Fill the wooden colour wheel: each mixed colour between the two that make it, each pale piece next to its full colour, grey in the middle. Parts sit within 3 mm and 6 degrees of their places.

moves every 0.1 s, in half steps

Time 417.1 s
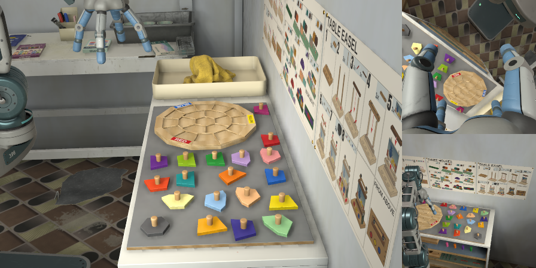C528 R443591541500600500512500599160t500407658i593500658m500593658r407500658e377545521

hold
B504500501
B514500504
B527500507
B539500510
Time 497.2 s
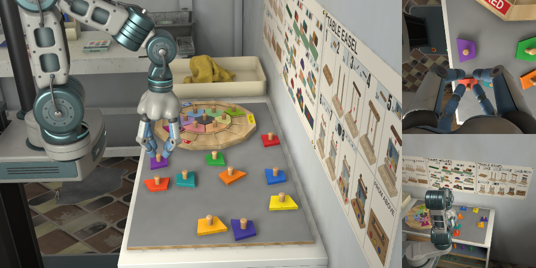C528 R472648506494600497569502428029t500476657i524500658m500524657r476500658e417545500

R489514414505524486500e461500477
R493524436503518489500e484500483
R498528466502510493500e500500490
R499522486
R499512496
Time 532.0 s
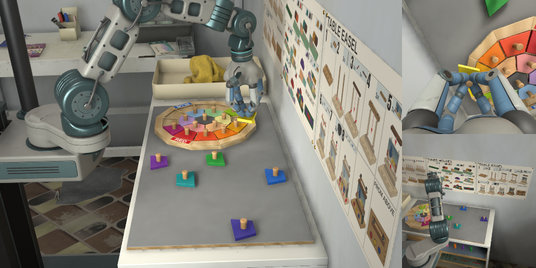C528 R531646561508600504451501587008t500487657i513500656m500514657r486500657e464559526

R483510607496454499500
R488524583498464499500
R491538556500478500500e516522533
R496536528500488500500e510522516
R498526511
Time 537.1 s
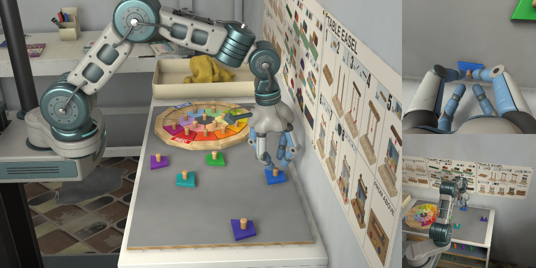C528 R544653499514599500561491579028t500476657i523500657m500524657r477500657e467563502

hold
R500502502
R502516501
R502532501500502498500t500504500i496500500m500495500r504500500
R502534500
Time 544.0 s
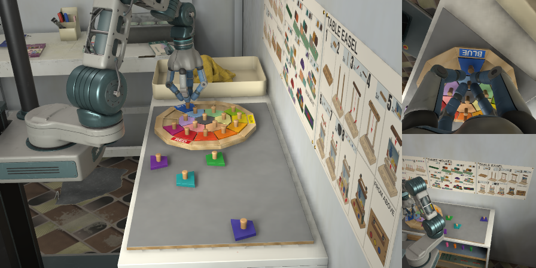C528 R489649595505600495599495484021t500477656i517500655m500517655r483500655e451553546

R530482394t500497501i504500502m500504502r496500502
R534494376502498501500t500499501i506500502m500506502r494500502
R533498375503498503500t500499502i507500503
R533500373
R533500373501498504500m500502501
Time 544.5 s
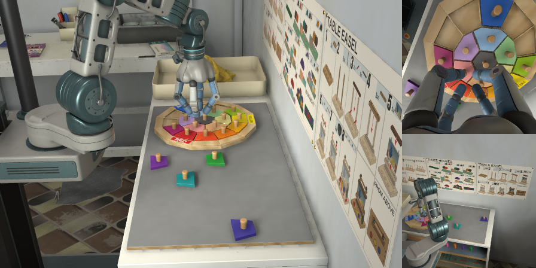C528 R497648563503600498599497485028t500476658i523500657m500523657r477500657e446549526

R533500375
R533500375500500502500
R533500375502500501500
R533502381502498501500
R527514401
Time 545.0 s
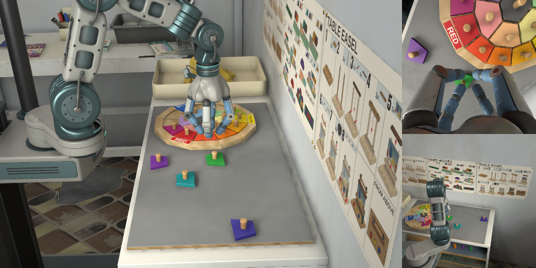C528 R505648531501600500599499486028t500476658i523500658m500524658r477500657e444549512

R519524425e512512472
R510528456
R503524481500500500500
R503516497
hold
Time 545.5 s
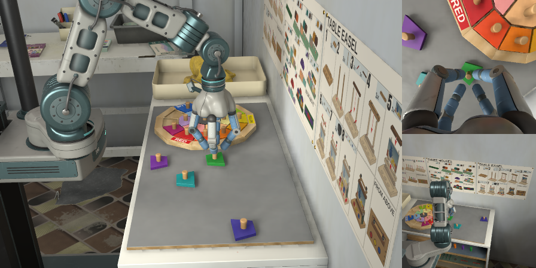C528 R507654523500600500599500487028t500476658i523500658m500524658r477500657e447551508

hold
hold
R499514502
R498528500t500505500i495500500m500495500r504500500
R498532500
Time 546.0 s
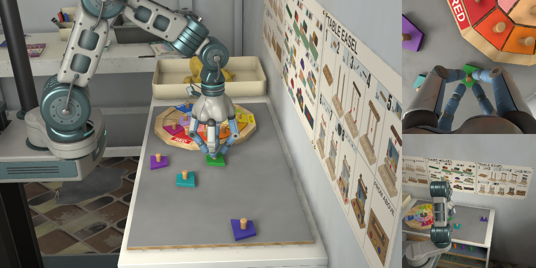C528 R507658523500600500599500486024t500479658i522500658m500522658r479500657e448552509

R500524500t500506500i495500500m500495500r504500500
R500512500t500506500i495500500m500495500r504500500
R500504500t500506500i495500500m500495500r504500500
Rt500506500i495500500m500495500r504500500
Rt500501500i494500500m500499500r505500501
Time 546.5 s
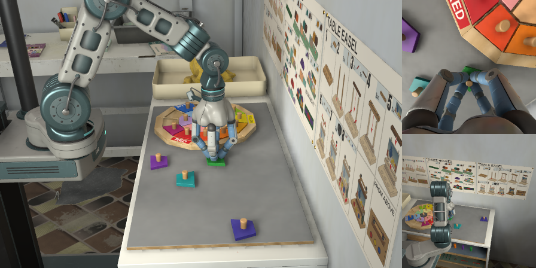C528 R507660523500600500599500486011t500486659i515500658m500516658r484500658e450552509

Rt500500499i499500499r505500500
Rt500507496i492500495m500490495r507500496
R500498500t500513494i484500491m500482491r514500491
R500490500t500516492i478500487m500477487r519500487
R500480502r519500488
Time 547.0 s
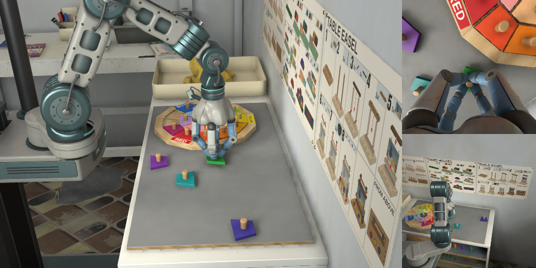C528 R507659523500600500599500486007t500488657i513500657m500515658r487500657e449552509

R501460506500498500500
R502446516500494500500
R506444548502484500500
R507456581502472500500
R509476605501464498500
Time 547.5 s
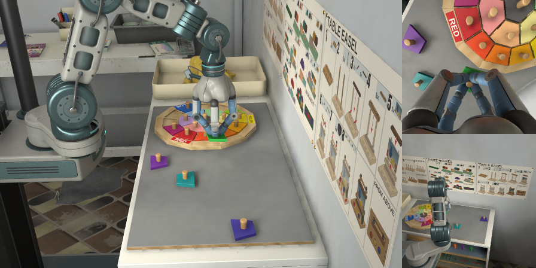C528 R508647535501600501600499501007t500488657i513500657m500515657r487500657e446550511

R510492615503458497500
R509500619503456497500
R509500621503458497500
R509500621503458495500
R511500619503458495500
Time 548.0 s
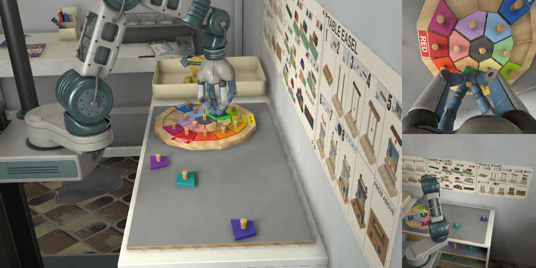C528 R511647567503600504592495539007t500488657i513500657m500515657r487500657e453552525

R511500619503458495500e529522559
R511500619503458495500
R507504614505460495500
R508510607505462495500
R507526581503472495500
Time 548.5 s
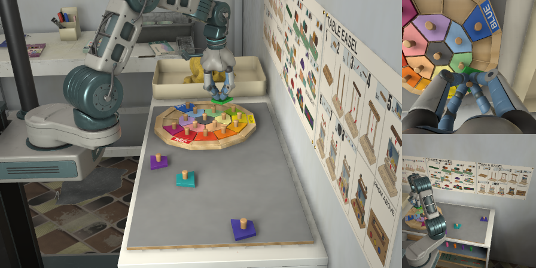C528 R514648596505600508572491569007t500488657i513500657m500515657r487500657e461557542

R505538552501482496500
R502536526501490498500
R500526508
R500514500
hold
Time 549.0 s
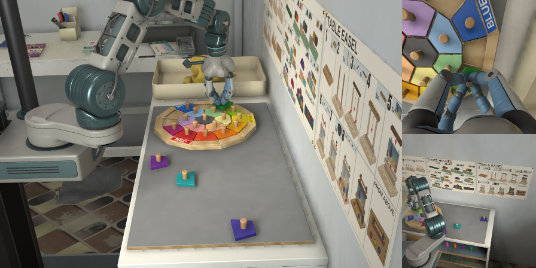C528 R514655601505599509567490573007t500488657i513500657m500515657r487500657e464561548

hold
hold
R500506498500498500500
R499512496500496500500
R499510494
R496506493499500502500
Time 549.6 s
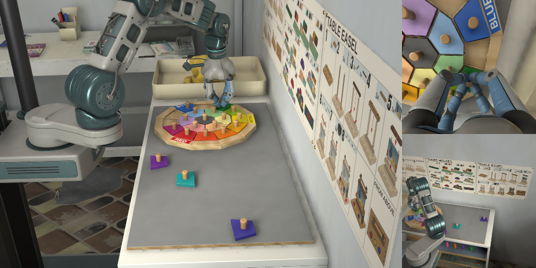C528 R514657601505599509566490574007t500488657i513500657m500515657r487500657e465561548

R497504495493500504500
R500504500489500505500
R503506503489500507500t500513493i480501488m501478487r519501488
R502506501493500506500
hold
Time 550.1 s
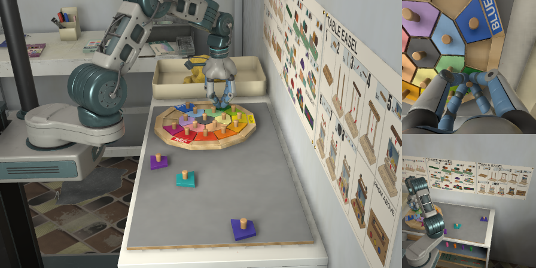C528 R514658600500600502566498575007t500489657i513500657m500515657r487500656e467563552

R500502500
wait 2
R500500500t500506497i490500495m500489494r510500495
Rt500501500i501500500m500501500r501500500
Rt500498500i502500500m500502500r498500500
R500500500t500496500i504500500m500504500r496500500
Rt500489499i509500499m500508499r490500499
Rt500488500i509500500m500509500r490500500
Ri505500500m500505500r495500500
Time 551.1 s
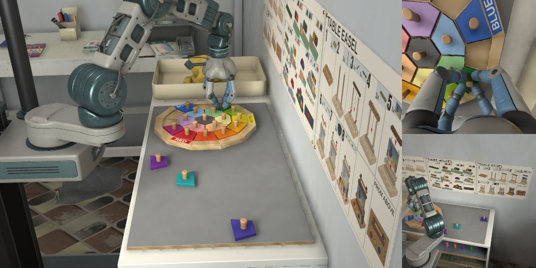C528 R514658600500600502566498575025t500478657i522500657m500523657r478500657e467563552

R500498500t500497501m500501500r499500501
R500490500t500501500
R500478498
R501462487t500501500
R501452471
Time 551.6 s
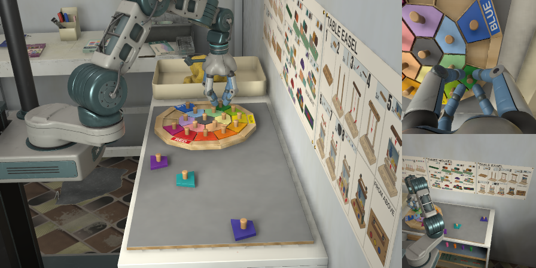C528 R514653600501600502566498575029t500476657i523500657m500524657r477500658e466561551

R503462435
R505478404498498500500
R506492383
R505496379
R505500377
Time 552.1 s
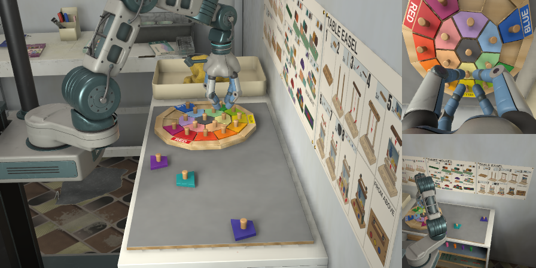C528 R515648575501600501566498575029t500476657i523500657m500524657r477500658e460555535

R507500377
R506500375498498500500e477494433
R506500375e478498435
R505500377
R505500377
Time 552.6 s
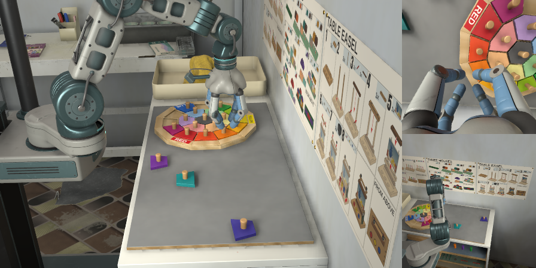C528 R516648545501600501565499576029t500476657i523500657m500524657r477500658e454553517

R507500377498498500500
R507500377
R507500377
R507500377500498500500
R505500377
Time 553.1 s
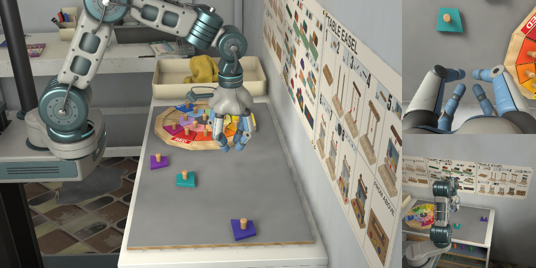C528 R518648510500600501563499577029t500476657i523500657m500524657r477500658e452553504

R507500377
R507500377498500500500
R507500377
R507500377498498499500e506522449
R505500377e508526447
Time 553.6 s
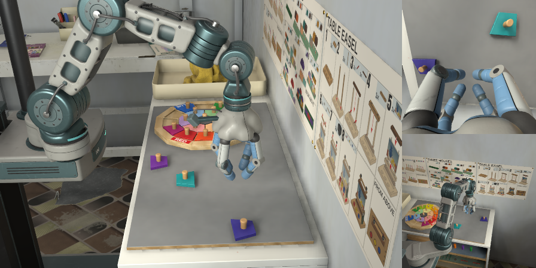C528 R519648477500600501562499578029t500476657i523500657m500524657r477500658e453557491

R503500380
R505504387
R504514408498500500500
R504526433
R504528464
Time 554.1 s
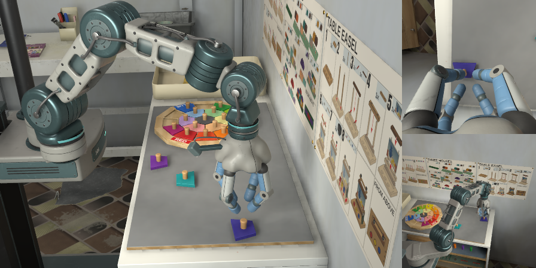C528 R520651451500600501562500578029t500476657i523500657m500524657r477500658e457565479

R502524485
hold
R500504500
hold
hold
